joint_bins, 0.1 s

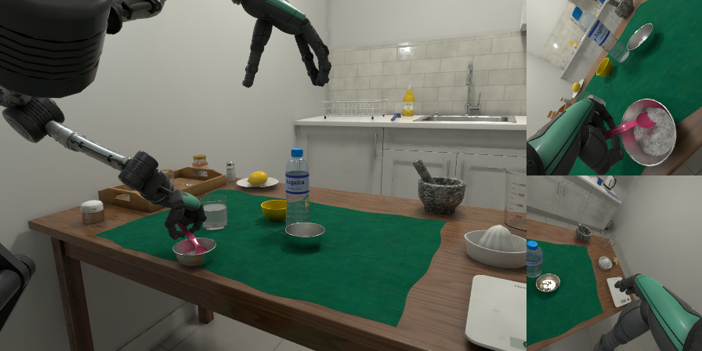R joints 63 -1 -49 81 18 -99 49, 551 64 390, 0 0 -100, 100 0 0, 96, tips 15 -12 123, 21 106 124, 4 106 125, -13 107 122, -28 104 102. L joints 4 45 -44 105 -9 -81 83, 371 309 41, -7 23 -97, -82 -57 -8, 4, tips 17 -33 106, 18 -60 108, 7 -44 71, -10 -41 63, -21 -40 57. Torso joints 377. Camera 387 -527 371, 20 95 -23, 98 -21 -3

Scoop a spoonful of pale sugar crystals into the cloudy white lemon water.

128 128 128 128 128 128 128 255 128 128 128 128 128 128 128 128 128 128 128 128 128 128 128 123 132 132 130 129 139 136 5 128 128 128 128 128 128 128 128 128 128 128 128 128 128 128 128
